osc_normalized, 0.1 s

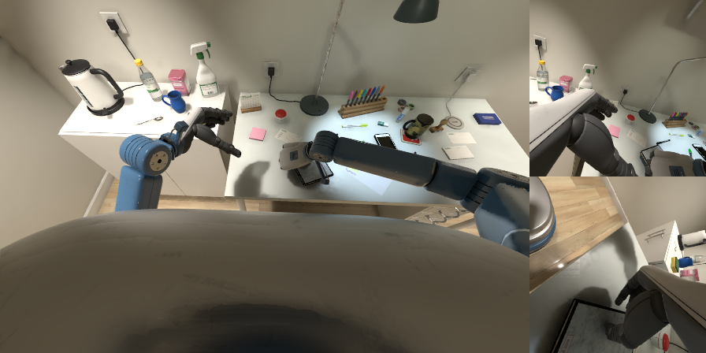R 619 -122 48, 43 -26 -87, 3 96 -28, 27, tips 19 32 177, 21 99 178, 9 62 105, -14 57 94, -31 56 85. L 569 134 313, 27 -74 -61, -95 -30 -5, 136, tips 21 15 175, 30 -148 177, 6 -149 178, -18 -150 173, -40 -147 146. Camera 120 3 818, 49 2 -87, 4 -100 0

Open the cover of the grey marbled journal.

[-0.002, -0.007, 0.020, -0.044, 0.003, 0.005, 0.64, 0.000, 0.000, 0.000, 0.000, 0.000, 0.000, 0.000, 0.000, 0.000, 0.000, 0.000, 0.000, 0.000, 0.000, 0.000, 0.000, 0.000, 0.000, 0.000, 0.000, 0.000, -1.00, 0.000, 0.000, 0.000, 0.000, 0.000, 0.000, 0.000, 0.000, 0.000, 0.000, 0.000, 0.000, 0.000, 0.000, 0.000]
